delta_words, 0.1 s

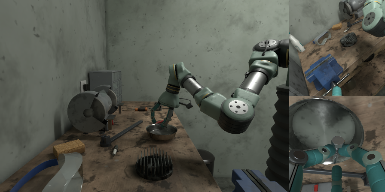R 83 250 733, -25 97 6, -68 -13 -72, 22, tips 0 -11 146, 9 6 147, -31 18 147. L 421 54 280, -86 12 49, 48 -12 87, 142, tips 0 82 147, 71 -41 147, -71 -41 147. Camera 1209, 0 17 99, 100 -1 0

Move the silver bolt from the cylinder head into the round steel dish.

R left 5 down 13 away 27 ccw 4 close 15t500508496i491488493m500500500 L right 0
